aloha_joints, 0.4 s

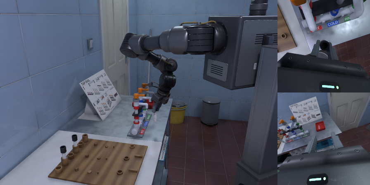R joints 81 54 -123 105 20 -7 -104, 605 -216 293, 66 67 -34, 71 -70 0, 48. L joints 84 27 -125 124 -73 -43 35, 425 260 159, 33 16 -93, 42 -91 -1, 25. Torso joints 929. Camera -646 788 682, 88 -35 -33, -37 -93 -1
[1.467, 0.469, -2.189, 2.164, -1.277, -0.755, 0.604, 0.23, 1.408, 0.944, -2.153, 1.839, 0.345, -0.127, -1.815, 0.43, 0.929]

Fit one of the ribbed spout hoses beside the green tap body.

[1.456, 0.385, -2.085, 1.876, -1.140, -0.625, 0.198, 0.00, 1.407, 0.945, -2.153, 1.838, 0.346, -0.125, -1.815, 0.43, 0.929]
